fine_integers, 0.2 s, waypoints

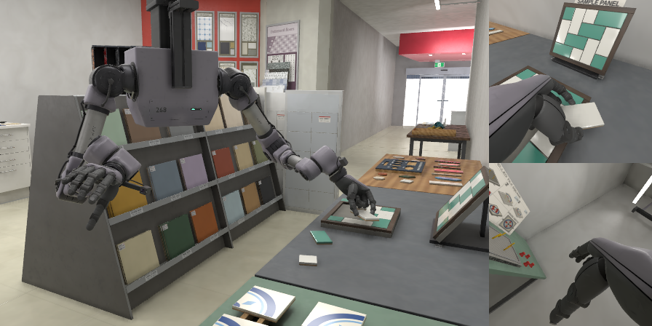R 546 -352 224, 57 -55 -61, 69 -8 72, 96, tips 15 -12 123, 26 105 124, 5 106 125, -16 106 122, -40 102 103. L 438 507 71, 55 -18 -81, -10 -98 15, 28, tips 15 -16 124, 23 -74 126, 5 -45 63, -12 -43 56, -28 -40 51. Base. Camera 1375 -436 467, -87 46 -18, 47 88 1
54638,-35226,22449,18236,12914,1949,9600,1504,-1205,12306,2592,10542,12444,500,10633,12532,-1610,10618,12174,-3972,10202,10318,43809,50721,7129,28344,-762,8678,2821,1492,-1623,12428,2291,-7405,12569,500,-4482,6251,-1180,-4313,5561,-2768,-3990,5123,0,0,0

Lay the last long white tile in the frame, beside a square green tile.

54634,-35233,22449,18232,12907,1943,9600,1499,-1201,12307,2592,10539,12445,500,10631,12533,-1610,10615,12175,-3972,10200,10320,40406,51360,6925,28649,2990,8935,1321,1653,-2868,12287,2195,-6131,12326,500,-4485,6237,-1161,-4328,5562,-2748,-4000,5113,-3,7,1
